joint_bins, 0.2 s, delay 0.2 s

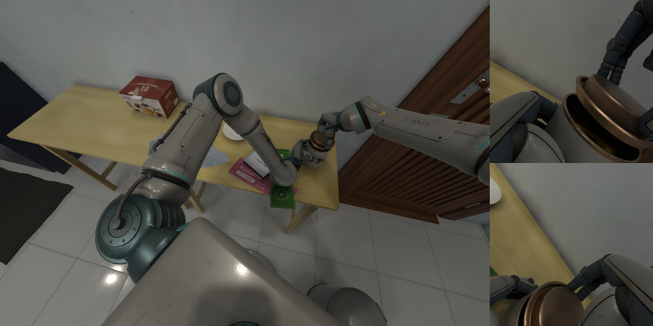R joints 122 8 45 81 98 34 -159, 631 51 884, 7 -9 -99, 80 60 0, 63, tips 16 6 124, 23 85 123, 4 84 123, -8 28 65, -17 31 57. L joints 102 18 32 102 -25 79 19, 632 53 791, 69 -64 -34, -68 -74 0, 86, tips 16 3 123, 21 -99 120, 5 -95 123, -12 -95 119, -28 -94 102. Torso joints 728. Camera 106 40 1371, 44 31 -84, 58 -82 0

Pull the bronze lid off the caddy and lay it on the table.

130 134 133 124 133 137 113 133 128 128 128 128 128 128 128 128 128 128 128 128 128 128 128 128 128 128 128 128 128 128 194 128 128 128 128 128 128 128 128 128 128 128 128 128 128 128 128
